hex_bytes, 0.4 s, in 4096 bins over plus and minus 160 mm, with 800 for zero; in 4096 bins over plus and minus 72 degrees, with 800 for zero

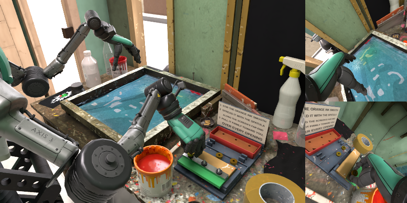R 84 518 557, -1 100 0, 80 1 -59, 11, tips 17 29 124, 15 65 125, 7 45 63, -10 43 56, -22 42 51. L -132 363 930, 0 100 0, -81 0 -59, 96, tips 15 12 123, 21 -106 124, 4 -106 125, -13 -107 122, -28 -104 102. Base. Camera 597, -3 51 86, 100 7 0

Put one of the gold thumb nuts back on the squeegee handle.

7FC7EA8088007FC2C0D1D7FA7BF80280082E8008007E385F8067F38447FD7F8833800800800800800800000800800800800800800800800800800800800800800800800800800
